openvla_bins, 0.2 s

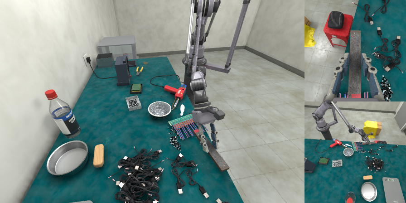R 224 169 541, 21 98 4, -95 21 -21, 31. Camera 1282, -4 -79 -61

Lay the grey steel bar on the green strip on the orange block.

124 121 136 129 146 141 1
